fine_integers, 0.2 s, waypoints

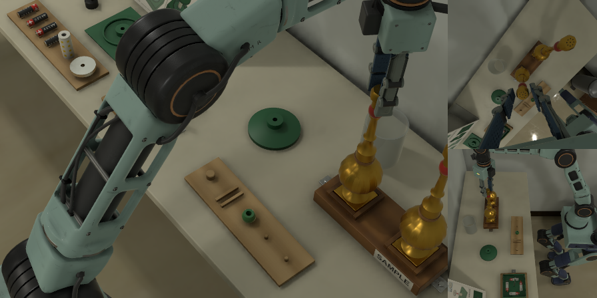R 570 -26 306, -1 0 -100, -52 -85 1, 41. Base. Camera -34 -475 1087, 36 50 -79, 81 -58 0
57010,-2614,30635,30205,-8450,-92,4094,0,0,0

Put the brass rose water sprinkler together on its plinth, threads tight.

57024,-2623,30634,31285,-3084,-30,4097,-8,1,0
